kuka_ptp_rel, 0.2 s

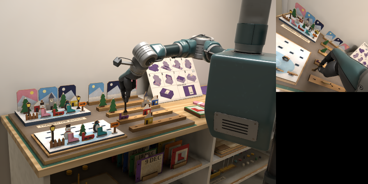R joints 98 45 -97 120 -121 94 -79, 516 -122 957, -1 -1 -100, 90 -44 0, 0, tips 15 39 124, 16 53 126, 6 45 63, -10 43 56, -22 42 51. Torso joints 638. Base. Camera -88 752 1280, 51 -82 -27, -84 -54 6

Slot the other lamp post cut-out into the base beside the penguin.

PTP_REL {A1 -2.53, A2 -6.91, A3 -0.78, A4 -5.19, A5 -1.85, A6 -0.40, A7 2.54}
